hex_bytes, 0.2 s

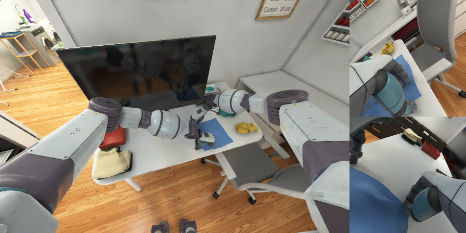R 179 778 612, 0 100 0, -97 0 -26, 0, tips 20 61 149, 29 70 154, 6 66 152. L 226 775 411, 6 100 3, -96 6 -26, 48, tips 21 -24 153, 30 -92 154, 6 -92 154. Base. Head -5 48. Camera 1073, 0 74 67, 100 0 0

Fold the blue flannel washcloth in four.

800800800800800800FFF800800800800800800800800800800800800800800800AE080C77F7E680084E7F38008277F3800800800800800
